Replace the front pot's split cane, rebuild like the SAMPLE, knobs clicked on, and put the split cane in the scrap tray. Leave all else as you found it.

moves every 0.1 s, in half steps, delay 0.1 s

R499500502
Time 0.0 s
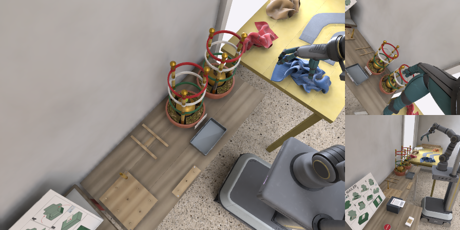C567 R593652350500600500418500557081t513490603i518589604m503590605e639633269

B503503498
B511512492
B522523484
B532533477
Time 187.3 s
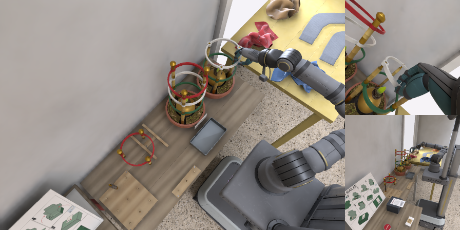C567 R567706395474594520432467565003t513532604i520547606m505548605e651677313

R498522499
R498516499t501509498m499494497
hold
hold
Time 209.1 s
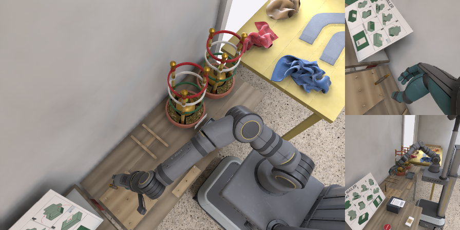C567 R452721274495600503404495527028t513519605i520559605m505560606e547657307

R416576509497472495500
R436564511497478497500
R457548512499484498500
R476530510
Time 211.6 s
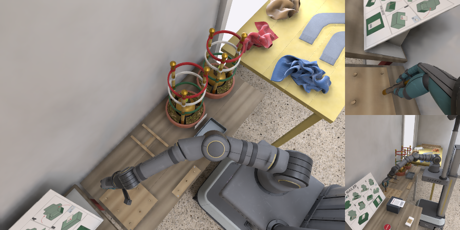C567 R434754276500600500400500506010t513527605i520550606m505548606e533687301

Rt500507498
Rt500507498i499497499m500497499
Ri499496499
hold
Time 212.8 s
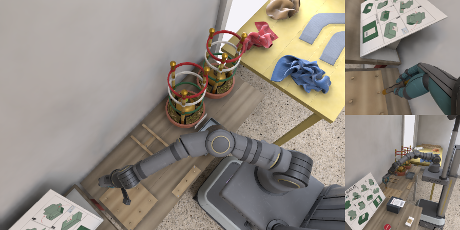C567 R436740277500600502400500509008t513528605i520550605m506548606e535678303

R605428541526528495500
R612452545529532494500
R615472548528534489500m500496498e555424504
R617490551529534487500e548440499
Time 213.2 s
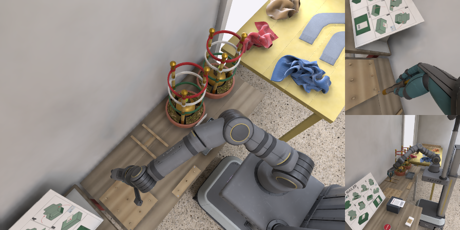C567 R453727284503599517403498524008t513529605i520550606m506548606e545659307

R617504551527532487500e540452497
R616518552527532487500e535462494
R613528554525534484500
R611534555525534484500
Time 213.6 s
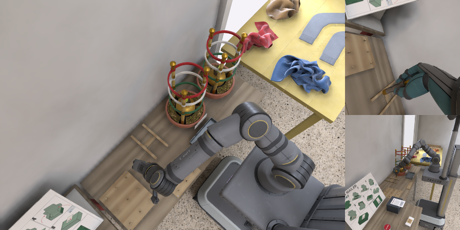C567 R473727293513594531409499542008t513528605i520550606m506548606e553650307

R611540555523534484500
R610544557522534481500
R610546557520534481500e500504508
R608548558520534481500
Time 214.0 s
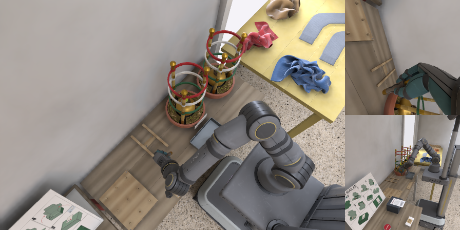C567 R493733303528587540420499560008t513528605i520550606m506548606e556646306

R607550560518534480500
R607550562519534478500
R604550564517534478500
R604550566514532479500e490528528
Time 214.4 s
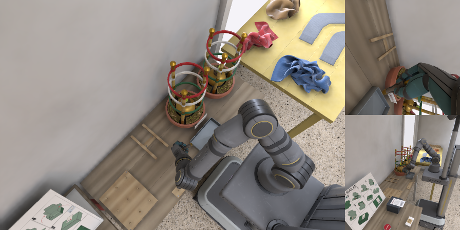C567 R512741314546578542433499575008t513528605i520550606m506548606e556648308

R602552565512532479500e490534535
R595548561512530481500
R582546553509528482500
R564538544506522485500
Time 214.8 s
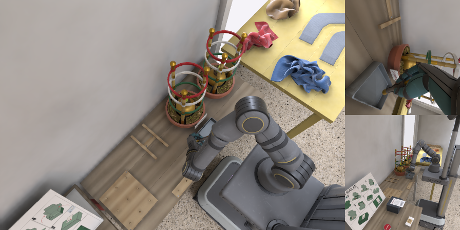C567 R530750325563568537449500586008t513528605i520550606m506548606e554653313

R547532532505516489500
R526520518
hold
hold
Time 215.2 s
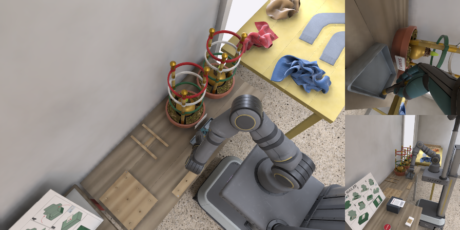C567 R540756331572562533459500591008t513528605i520550606m506548606e552658317

hold
R499512502
R498524501498500499500
R498530499
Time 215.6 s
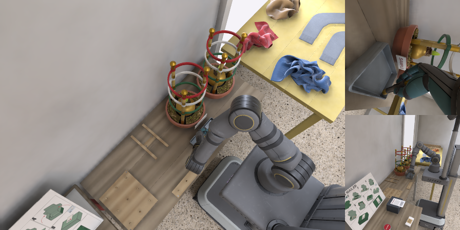C567 R540757331572562533459500591008t513528605i520550606m506548606e552658317

R498526499
R494524498
R488526497
R487528494e484530504
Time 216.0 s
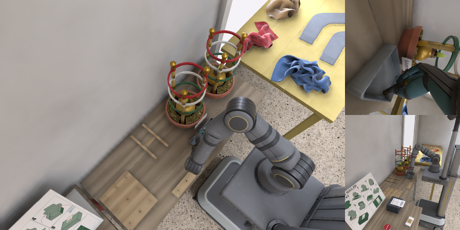C567 R539762331572561532459500591008t513528605i520550606m506548605e549663317

R489528495e484532504
R491528495t501506498i500497499m499498499e486530504
R492526498
R494524498
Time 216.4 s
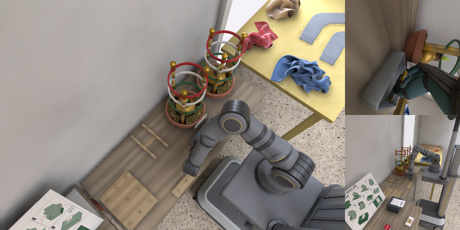C567 R537767330572561532459500591008t513528605i520551606m505548605e546668318

R498520499i499496499m500499500
hold
hold
hold
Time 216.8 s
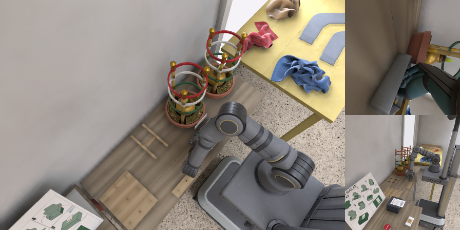C567 R537770329572561532459500591009t513528605i520551606m505548606e545671317

Rt501504499i499497499
Rt500501500i500499500m500499500
Rt500499500i500501500m500501500
Rt500499500m500502500
Rt500498500i500503500m500503500
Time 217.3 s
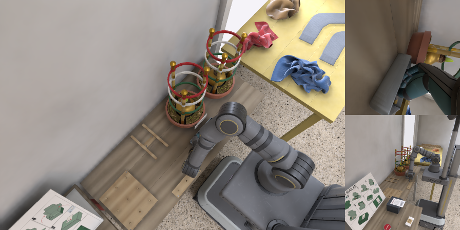C567 R537770329572562532459500591010t513527605i520551606m505548606e545671317

R499500502t500498500i500503500m500503500
Rt500495500i500507500m500507500
hold
Ri500506500
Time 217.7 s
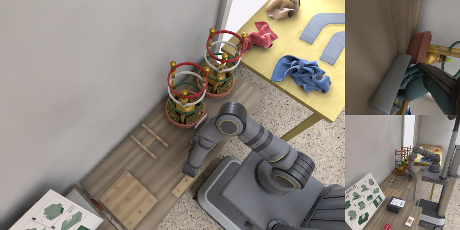C567 R537770329572562532459500591018t513524605i520555606m505553606e545671317

Ri500503499
R502498501
R502484501i500499500
R501466498i500498501
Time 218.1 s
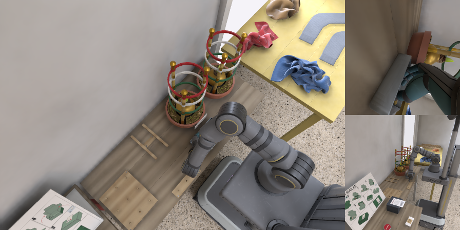C567 R537770329572562532459500591024t513522605i520559605m505557606e545671317

R498444485
R497428466i500498500
R496414443500502500500e519442476
R497408424t500498500i500501500m500502500e519444470
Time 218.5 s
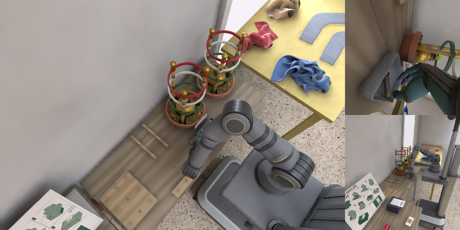C567 R536760326572562532459500591023t513522605i520557606m505557606e547664316

R497418418t500493500i500507500m500508500
R499434418t500487500i500513500m500513500
R501458434i500512500m500512500
R502480449
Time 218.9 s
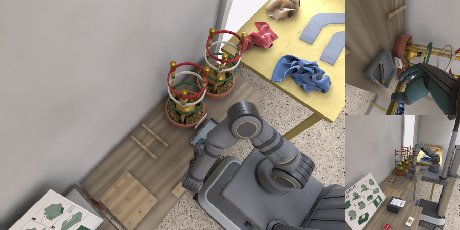C567 R536747312572562532459500591039t513514605i520565606m505566606e550656310

R500494471
hold
hold
hold
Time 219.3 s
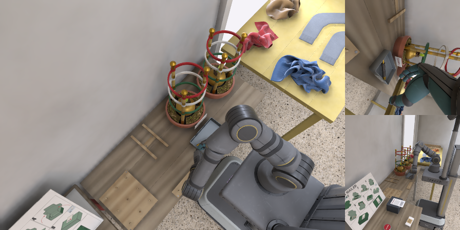C567 R536745306572562532459500591049t513509605i520570606m505571606e548655307

hold
hold
hold
hold
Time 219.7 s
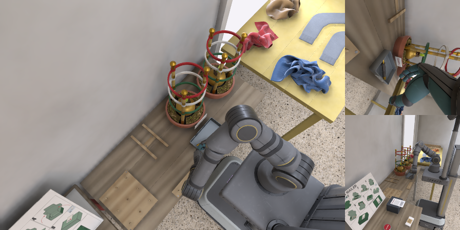C567 R536745306572562532460500591049t513509605i520570606m505571606e548655307

hold
hold
hold
hold
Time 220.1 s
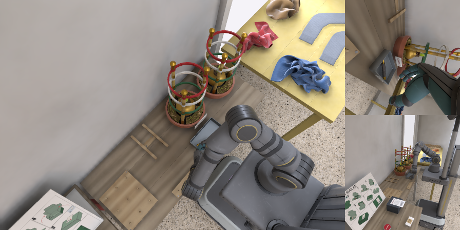C567 R536745306572562532460500591049t513509605i520570606m505571606e548655307

done
